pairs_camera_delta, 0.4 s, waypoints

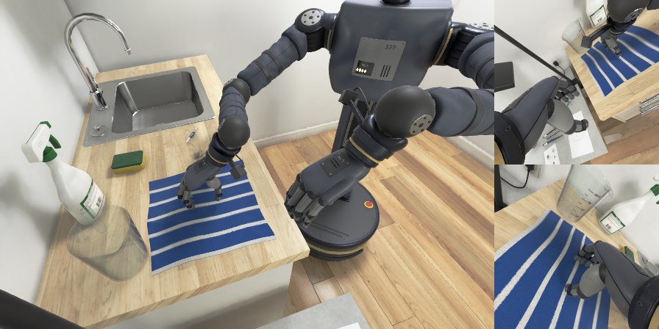R -116 98 674, 5 71 70, -96 23 -17, 56, tips 14 12 124, 21 82 125, 4 82 125, -12 83 122, -28 85 109. L 129 77 485, 5 70 71, 96 -24 16, 56, tips 15 -12 124, 21 -82 125, 4 -83 125, -12 -83 122, -28 -85 109. Camera 1482, -5 -70 -71

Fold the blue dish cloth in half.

R: position x=+0 y=+19 z=+18 rotation rx=-0.1 ry=+0.0 rz=+0.0 grip=+1 thumb thumb_x=+0 thumb_y=-1 thumb_z=-1 index index_x=+0 index_y=+0 index_z=+0 middle middle_x=+0 middle_y=+1 middle_z=+0 ring ring_x=+0 ring_y=+0 ring_z=+0 | L: position x=+0 y=+0 z=+0 grip=+1 thumb thumb_x=+0 thumb_y=+1 thumb_z=-1 index index_x=+0 index_y=+0 index_z=+0 middle middle_x=+0 middle_y=+0 middle_z=+0 ring ring_x=+0 ring_y=+1 ring_z=+0
